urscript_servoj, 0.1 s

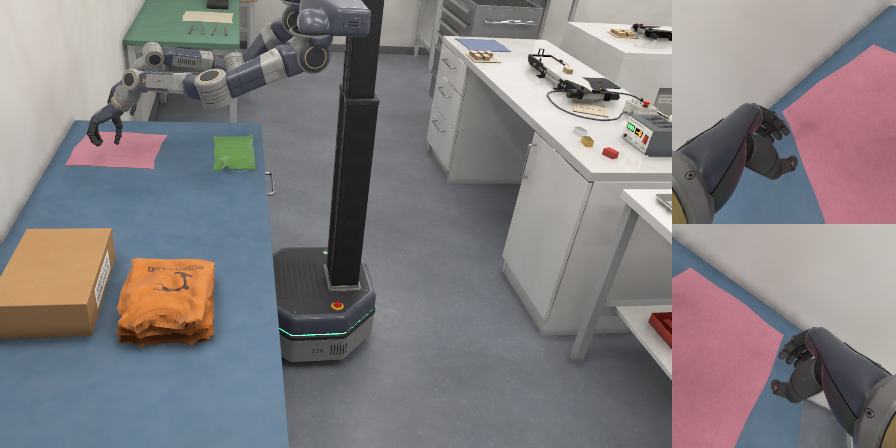R joints 10 51 -32 55 11 -65 21, 695 -166 889, 0 0 -100, 100 -7 0, 35, tips 14 22 124, 21 72 125, 4 72 125, -13 72 122, -28 74 109. L joints 11 72 -85 44 51 -50 40, 710 83 887, 0 0 -100, -100 7 0, 35, tips 15 -22 124, 21 -72 125, 4 -72 125, -12 -72 121, -28 -74 110. Torso joints 610. Base. Camera 296 1975 1727, -16 -84 -52, -99 14 7
servoj([0.1763, 0.8859, -0.5498, 0.9546, 0.1981, -1.1290, 0.3727]) # right
rq_move(163) # right
set_thumb([0.014, 0.022, 0.124]) # right
set_index([0.021, 0.072, 0.125]) # right
set_middle([0.004, 0.072, 0.125]) # right
set_ring([-0.013, 0.072, 0.122]) # right
set_little([-0.028, 0.074, 0.109]) # right
servoj([0.1973, 1.2632, -1.4785, 0.7721, 0.8896, -0.8720, 0.6900]) # left
rq_move(161) # left
set_thumb([0.015, -0.022, 0.124]) # left
set_index([0.021, -0.072, 0.125]) # left
set_middle([0.004, -0.072, 0.125]) # left
set_ring([-0.012, -0.072, 0.121]) # left
set_little([-0.028, -0.074, 0.110]) # left
set_torso([0.610])
set_base([0.000, 0.000, 0.0000])

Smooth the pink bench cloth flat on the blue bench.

servoj([0.1747, 0.8736, -0.5510, 0.9441, 0.1923, -1.1080, 0.3749]) # right
rq_move(164) # right
set_thumb([0.015, 0.022, 0.124]) # right
set_middle([0.004, 0.071, 0.125]) # right
set_ring([-0.013, 0.071, 0.122]) # right
set_little([-0.028, 0.073, 0.109]) # right
servoj([0.1882, 1.2482, -1.4787, 0.7538, 0.8808, -0.8546, 0.6902]) # left
rq_move(160) # left
set_thumb([0.015, -0.021, 0.124]) # left
set_little([-0.027, -0.074, 0.110]) # left
